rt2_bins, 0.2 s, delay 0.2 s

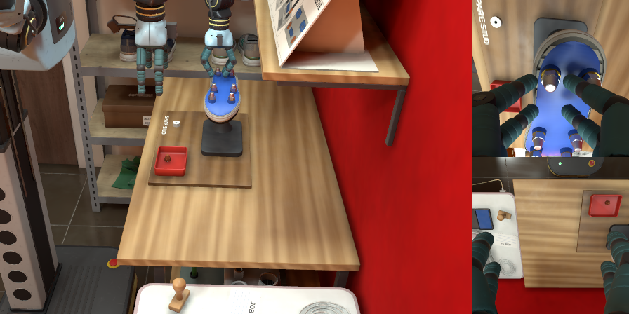R 359 -199 418, 0 0 -100, 0 100 0, 112, tips 19 -66 131, 19 66 131, -19 66 131, -19 -66 131. L 505 215 236, 0 -14 -99, 100 6 -1, 25, tips 19 20 131, 19 -21 131, -19 -21 131, -19 20 131. Base. Camera 496 -1264 940, 4 82 -57, 100 -2 5

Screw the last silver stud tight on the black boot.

0 128 128 128 128 128 128 0 128 128 128 128 128 128 128 128 128 128 128 128 129 129 128 128 128 143 198 128 128 128 128 128 128 128 128 128 128 128 128 128 128 128
